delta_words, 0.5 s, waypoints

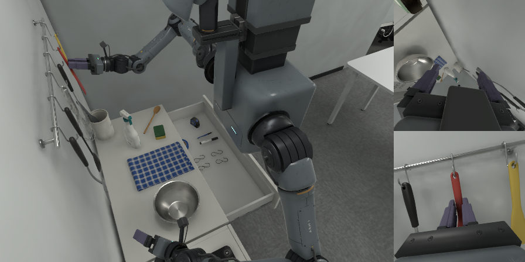R -548 577 936, -86 -30 -41, -43 0 90, 18. L -169 829 292, -68 54 49, -62 -78 0, 94. Base. Camera 1346, -2 73 68, 100 2 0

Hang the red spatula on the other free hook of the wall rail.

R left 5 down 2 near 2 tipnear 2 tipleft 4 open 27 L right 0 B500500500
